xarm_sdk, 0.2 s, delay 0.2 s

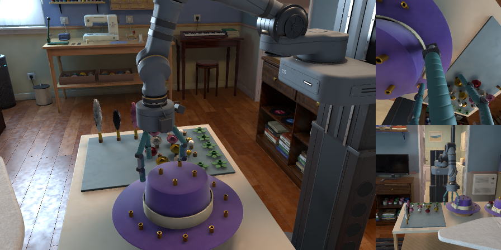R 569 69 861, 0 -1 -100, 97 -25 0, 120. Camera 652 831 1336, -20 -89 -41, -98 22 0
arm.set_servo_cartesian([568.8, 68.8, 860.7, -180.0, 0.6, 75.8])
arm.set_gripper_position(800)

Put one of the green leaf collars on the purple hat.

arm.set_servo_cartesian([512.3, 26.0, 890.9, -180.2, 0.6, 68.0])
arm.set_gripper_position(535)
